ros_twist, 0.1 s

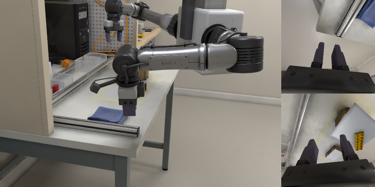R 364 -359 217, 0 0 -100, -99 -17 0, 54. L 487 422 139, -13 -22 -97, -32 -92 25, 22. Base. Camera 730 1285 521, -29 -89 -34, -95 30 3

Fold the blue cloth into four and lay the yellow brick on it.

right_twist: {linear: {x: 0.000, y: 0.000, z: 0.000}, angular: {x: 0.00, y: 0.00, z: 0.00}}
right_gripper: {position: 0.054}
left_twist: {linear: {x: 0.000, y: 0.000, z: 0.000}, angular: {x: 0.00, y: 0.00, z: 0.00}}
left_gripper: {position: 0.022}
cmd_vel: {linear: {x: -0.220, y: 0.136}, angular: {z: 0.21}}
